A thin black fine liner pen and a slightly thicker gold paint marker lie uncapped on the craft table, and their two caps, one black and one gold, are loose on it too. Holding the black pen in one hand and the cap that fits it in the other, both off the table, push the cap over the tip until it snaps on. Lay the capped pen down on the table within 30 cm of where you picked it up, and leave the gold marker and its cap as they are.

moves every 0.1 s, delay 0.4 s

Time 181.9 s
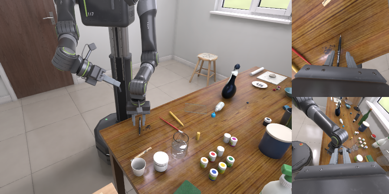C532 R471588408577559524551464422013e407547465 L490653417500600501400500498036e504590489

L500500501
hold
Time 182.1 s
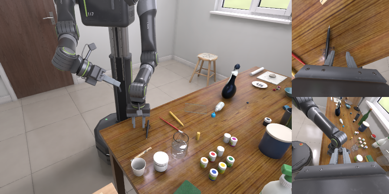C532 R471588408577559524551464422013e407547465 L490655417500600501400500498036e504590489

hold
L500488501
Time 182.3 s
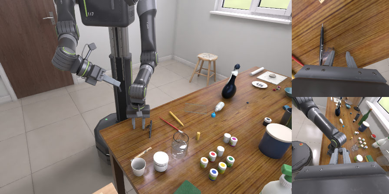C532 R471588408577559524551464422013e407547465 L490657417500600500400500498036e504590488

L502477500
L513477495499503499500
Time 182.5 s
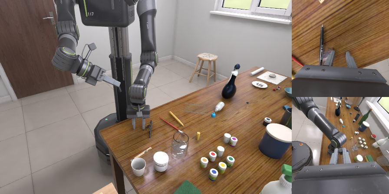C532 R471588408577559524551464422013e407547465 L490657417500600500400500498036e504590488

L524483489499505499500
L530494485500506500500
